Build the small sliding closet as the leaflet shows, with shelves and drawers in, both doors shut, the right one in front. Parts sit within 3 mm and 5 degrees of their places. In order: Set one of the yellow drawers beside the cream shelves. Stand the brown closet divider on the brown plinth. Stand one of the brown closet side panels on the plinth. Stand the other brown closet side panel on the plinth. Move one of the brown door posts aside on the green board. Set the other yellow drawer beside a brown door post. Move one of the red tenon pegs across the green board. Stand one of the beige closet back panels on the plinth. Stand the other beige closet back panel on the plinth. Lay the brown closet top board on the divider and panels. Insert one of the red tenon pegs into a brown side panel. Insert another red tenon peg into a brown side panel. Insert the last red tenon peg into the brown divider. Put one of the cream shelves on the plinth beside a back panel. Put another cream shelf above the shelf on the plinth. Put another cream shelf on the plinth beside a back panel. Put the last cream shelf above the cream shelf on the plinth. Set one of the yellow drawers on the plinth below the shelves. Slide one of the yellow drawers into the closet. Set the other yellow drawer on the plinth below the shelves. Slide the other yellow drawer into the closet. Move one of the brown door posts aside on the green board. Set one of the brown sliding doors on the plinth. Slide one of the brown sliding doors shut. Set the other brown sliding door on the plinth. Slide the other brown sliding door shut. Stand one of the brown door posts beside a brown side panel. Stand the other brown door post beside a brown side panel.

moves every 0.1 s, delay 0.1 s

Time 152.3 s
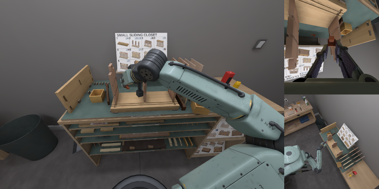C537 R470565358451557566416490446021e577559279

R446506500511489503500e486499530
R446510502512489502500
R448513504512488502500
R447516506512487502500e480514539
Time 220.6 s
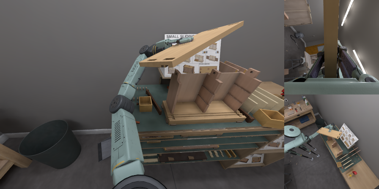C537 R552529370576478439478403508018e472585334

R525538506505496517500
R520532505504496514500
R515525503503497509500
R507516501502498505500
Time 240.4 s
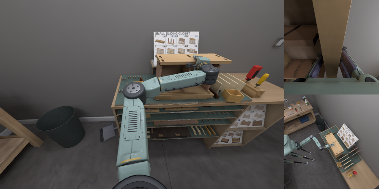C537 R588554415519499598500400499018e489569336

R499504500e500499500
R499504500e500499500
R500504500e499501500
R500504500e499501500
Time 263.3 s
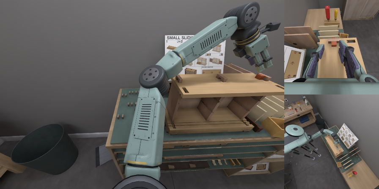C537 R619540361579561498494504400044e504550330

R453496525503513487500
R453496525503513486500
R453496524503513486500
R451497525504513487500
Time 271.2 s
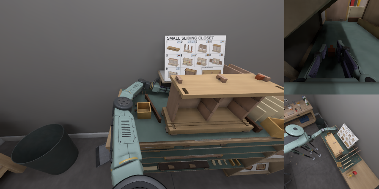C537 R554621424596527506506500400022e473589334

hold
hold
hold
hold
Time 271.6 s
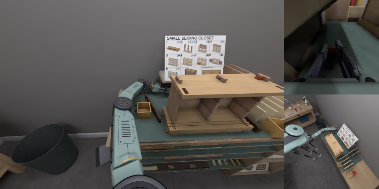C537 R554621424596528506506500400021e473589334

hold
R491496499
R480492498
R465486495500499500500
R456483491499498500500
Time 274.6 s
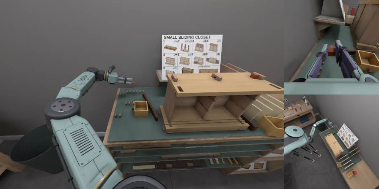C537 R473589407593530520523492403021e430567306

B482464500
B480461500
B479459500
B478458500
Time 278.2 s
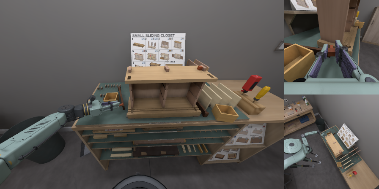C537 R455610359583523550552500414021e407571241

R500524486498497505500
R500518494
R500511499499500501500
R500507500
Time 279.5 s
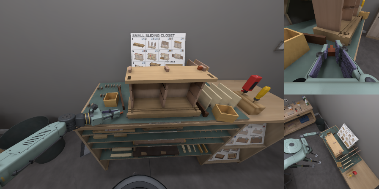C537 R455619355581528552554500416021e407573238

R500502500
R500503500
R500504500
R500504500
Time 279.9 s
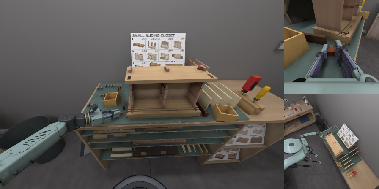C537 R455620355581528552554500416021e407573238

R500500500
hold
hold
hold
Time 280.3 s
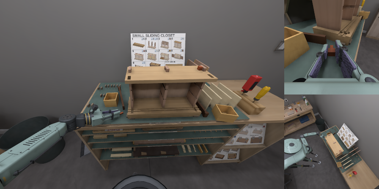C537 R455620355581528552554500416021e407573238

hold
hold
R500500500500500500523
hold
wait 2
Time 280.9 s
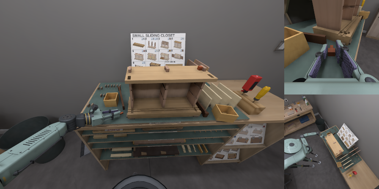C537 R455620355581528552554500416036e407574238

hold
hold
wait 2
R496499497
R490497494
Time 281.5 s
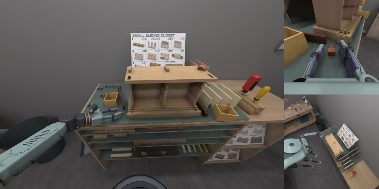C537 R455620355581528552554500416044e407573237

R482493489
R476490488500501501500
R474483494498504502500
R478478504496506504500e502477518
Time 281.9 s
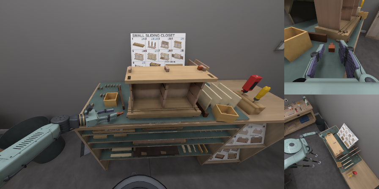C537 R446615351581529550552500415044e408571235

R485479511496507505500e502477525
R491483511497506504500e502484523
R495490507e501492514
hold
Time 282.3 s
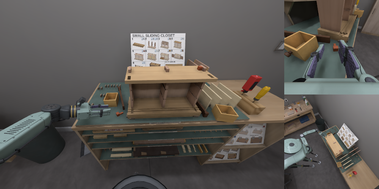C537 R441608355583536542546499411044e409563243

hold
hold
hold
hold
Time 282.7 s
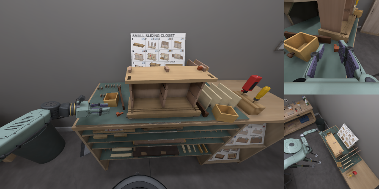C537 R441608355583535542546499411044e409564243

Re499506497
Re496520495
Re494533493
R500500500e495535492
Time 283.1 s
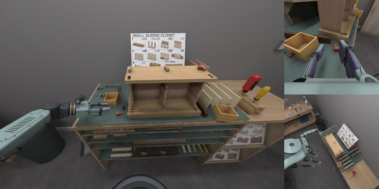C537 R441608355583535542546499411044e407571241

Re496535496
Re497538498
Re499539499
Re501538500
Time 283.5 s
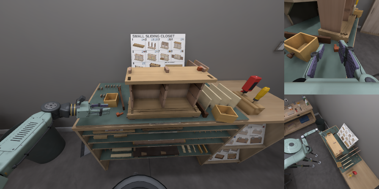C537 R441608355583536542546499411044e406585240

Re501528502
hold
hold
hold
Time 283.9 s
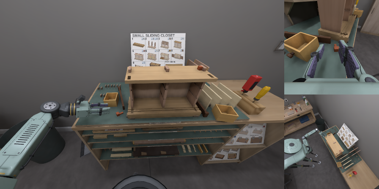C537 R441608355583535542546499411044e407593240

R503501497498499504500
R506503493496498508500
R510503489494497512500
R512502487493496515500
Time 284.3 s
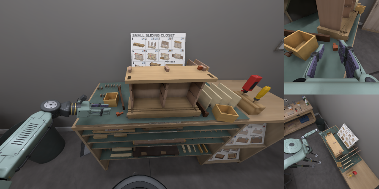C537 R444609352577548542549499413044e407587237

R510501490492496517500
R506500494491496516500
R502500498493497512500
R500499499495498508500
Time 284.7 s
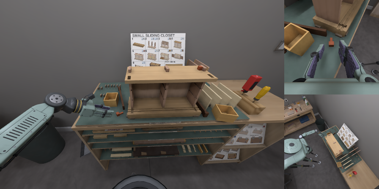C537 R446609349563566540553500415044e408570234

hold
R500500500499500502500
hold
hold
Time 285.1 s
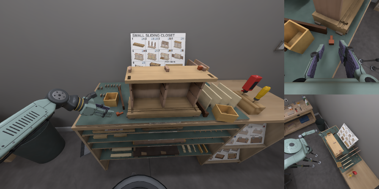C537 R446609349560570539554500416044e409566235

hold
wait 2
R505505503500500499500
R510510506
R515516510
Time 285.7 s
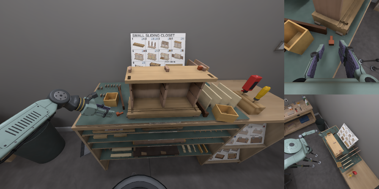C537 R448611350561569539554500416044e408567236

R517519512
R515517510
R511512507
R507508504
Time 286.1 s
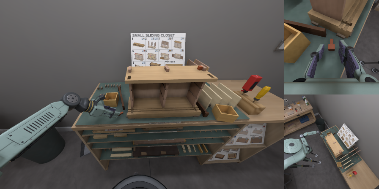C537 R454618355561569538554500416044e408569241

R505505502
R502502501
hold
R500500500500500500460
R500500500500500500460
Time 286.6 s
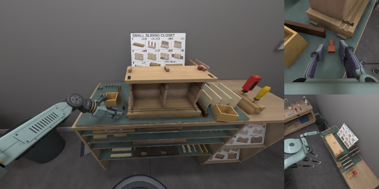C537 R455619355561569539554500416044e407570242

R500500500500500500460
R500500500500500500460
hold
hold
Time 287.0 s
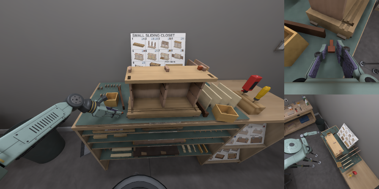C537 R455619355561569539554500416022e407570242

hold
hold
hold
hold
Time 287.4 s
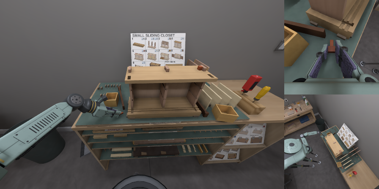C537 R455619355561569539554500416021e407570242

R495492496500501499500
R494483492500502498500
R503471487500506495500
R517464483500510492500
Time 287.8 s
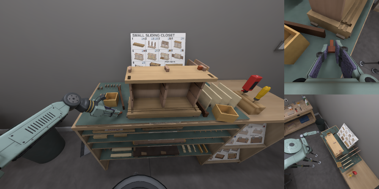C537 R455613352565567536550498414021e408570240

R525460481500513489500e499505502
R528459481499514487500e499504507
R528458481499515487500
R528459480500515487500
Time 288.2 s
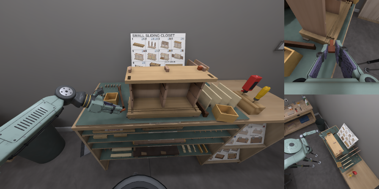C537 R464598345578557524535492407021e407571241

R529458480500515487500
R529458480500515487500e499505517
R529458480499516487500e499504518
R529458480499515487500e499506518
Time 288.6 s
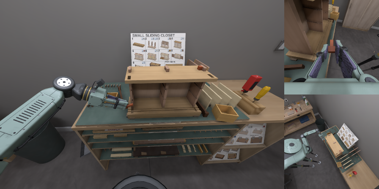C537 R478578336591540504509487401021e407574247

R528458481500515487500e500506521
R527459481500515487500e501504523
R526460482499514488500
R524463483499513489500
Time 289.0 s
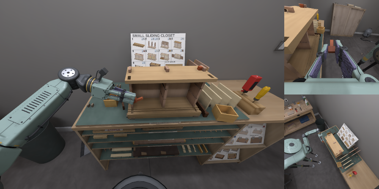C537 R488563328596526486489487401021e407575255

R518472487500509491500
R512483492500506494500
R506492496
R502497499
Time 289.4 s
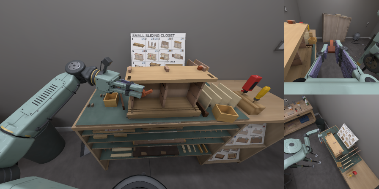C537 R495552324595516474476489404021e408577261

R500499500500500499500
hold
hold
B498497500
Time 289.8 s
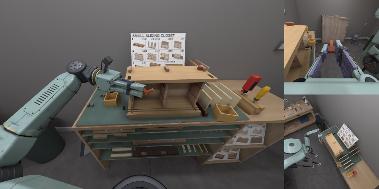C537 R495552324595515474476489404021e407577261

B496491500
B492483500
B489477500
B486472500
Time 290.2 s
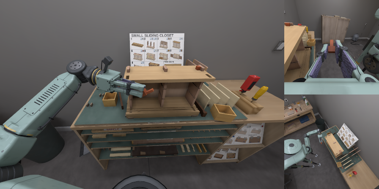C537 R495552324595515474476489404021e408577261

B485467500
B483463500
B481460500
B480459500
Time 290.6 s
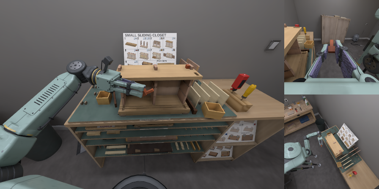C537 R495552324595515474476489404021e410577260

B480459501
B480458500
B481460500
B483463500
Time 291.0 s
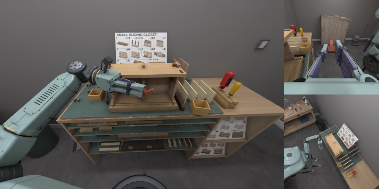C537 R495552324595515474476489404021e409577260

B485467500
B487472500
B489478500
B492485500
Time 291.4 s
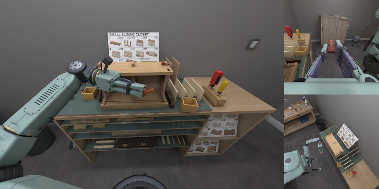C537 R495552324595515474476489404021e408577260

B495491500
hold
hold
hold
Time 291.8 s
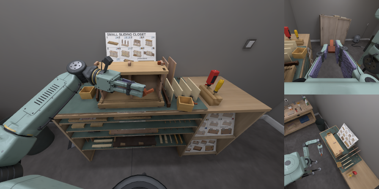C537 R495552324595515474476489404021e407577261

hold
hold
R500493497500502499500
R499485494500505497500
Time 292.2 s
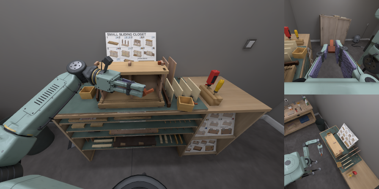C537 R495551323595515473475489404021e408577261

R499473489499510495500
R499462485499514493500e506493524
R499455482499516492500e507490525
R499451480499518491500e509489528
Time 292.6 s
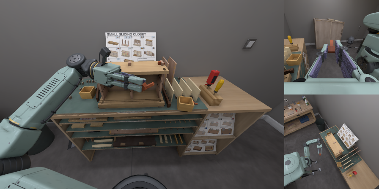C537 R494539318591508459460491409021e410574269

R499451480499518491500e510490528
R499450481499518491500e512489529
R498451481498518491500e513489528
R498451480498518491500e515489529
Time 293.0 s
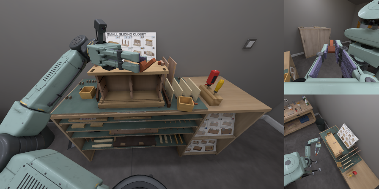C537 R494518310578497438438496422021e414569281

R498450480499518490500e517489530
R498451481499517491500e518485527
R497451481498518491500e520484527
R496454483498518491500e522485527
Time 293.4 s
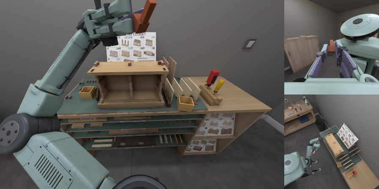C537 R493497302559488420420504440021e422562293

R493460488498518491500e524487528
R489467494499518492500e524490526
R482476501500519493500e527496530
R478485507501519494500e531506535
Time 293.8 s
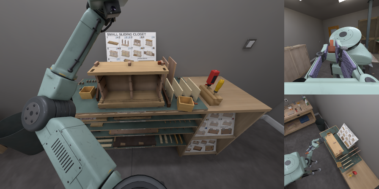C537 R488480298531482407407515466021e432558305

R471494515501519494500e535515540
R468501521501519495500e537518538
R465505524502519496500e539518535
R465507525503519496500e541516530
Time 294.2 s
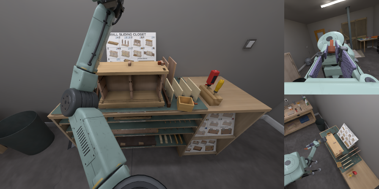C537 R476479304507482402403522489021e447564320

R465508525503519496500e540511526
R465508525503520496500e539509521
R465508525503520495500e539506518
R464508526503520495500e539505515
